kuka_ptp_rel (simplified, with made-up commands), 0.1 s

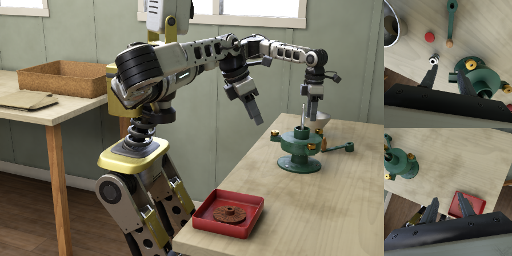R joints 129 55 -104 130 101 -72 -135, 379 -141 1064, 37 22 -91, 50 -86 0, 46. L joints 100 58 -100 90 95 -89 -130, 478 326 945, 0 0 -100, 31 -95 0, 48. Torso joints 375. Base. Camera 637 -1287 1425, -34 88 -32, 93 36 0

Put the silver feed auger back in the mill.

R: PTP_REL {A1 0.04, A2 0.00, A3 0.04, A4 -0.07, A5 0.10, A6 -0.06, A7 -0.07}
L: PTP_REL {A1 0.19, A2 2.43, A3 -1.31, A4 1.43, A5 -0.48, A6 1.09, A7 5.01}
